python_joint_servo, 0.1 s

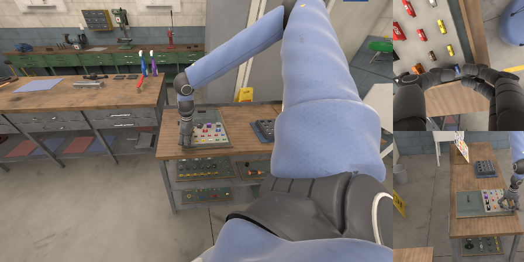R joints -50 130 34 127 -58 1 31, 621 -374 33, 9 -6 -99, -58 81 -10, 12, tips 0 -18 159, 15 16 160, -15 16 160. Torso joints 647. Base. Head -37 40. Camera 123 -58 612, 61 -46 -65, -61 -80 0
arm.servo_j([-0.865, 2.275, 0.592, 2.208, -1.019, 0.017, 0.536])
arm.gripper.move(0.012)
arm.move_thumb(0.000, -0.018, 0.159)
arm.move_index(0.015, 0.016, 0.160)
arm.move_middle(-0.015, 0.016, 0.160)
torso.move(0.647)
base.move(0.000, 0.000, 0.000)
head.move(-0.650, 0.700)

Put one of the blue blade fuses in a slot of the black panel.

arm.gripper.move(0.007)
arm.move_thumb(0.000, -0.014, 0.159)
arm.move_index(0.015, 0.012, 0.160)
arm.move_middle(-0.015, 0.012, 0.160)
head.move(-0.648, 0.701)
